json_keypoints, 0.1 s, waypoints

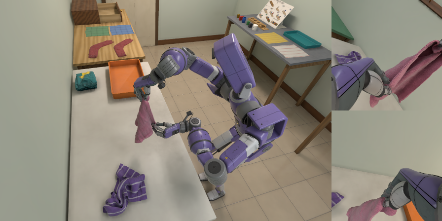R 611 -50 411, 3 -2 -100, 85 -53 4, 0, tips 10 37 125, 21 49 125, 8 53 127, -12 47 122. L 551 -45 211, 72 -69 -8, -69 -73 0, 0, tips 13 -40 125, 21 -52 126, 2 -48 126, -13 -46 122. Base. Camera 734 630 1034, -24 -66 -71, -96 29 5
{"right": {"points": [607.1, -47.4, 531.1, 602.5, -44.2, 410.8, 619.4, -54.9, 411.5], "thumb": [10.0, 36.8, 125.1], "index": [20.9, 48.9, 125.2], "middle": [7.6, 53.0, 126.5], "ring": [-12.1, 47.1, 122.0]}, "left": {"points": [464.2, 37.2, 220.7, 544.2, -52.3, 211.2, 557.9, -37.8, 211.3], "thumb": [12.8, -40.4, 124.9], "index": [21.3, -52.3, 126.1], "middle": [1.9, -48.0, 126.0], "ring": [-13.0, -46.5, 121.9]}, "base": [0.0, 0.0, 0.000]}

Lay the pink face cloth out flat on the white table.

{"right": {"points": [607.2, -47.1, 531.8, 602.4, -44.1, 411.5, 619.6, -54.3, 412.3], "thumb": [19.3, 75.5, 106.6], "index": [18.3, 28.5, 114.7], "middle": [5.0, 39.9, 119.8], "ring": [-12.5, 47.7, 121.8]}, "left": {"points": [470.7, 51.8, 218.8, 544.0, -43.5, 213.3, 558.8, -30.1, 213.2], "thumb": [19.2, -76.4, 106.5], "index": [19.1, -30.4, 116.2], "middle": [5.5, -36.4, 119.5], "ring": [-13.0, -47.3, 121.9]}, "base": [-0.3, 0.3, 0.000]}
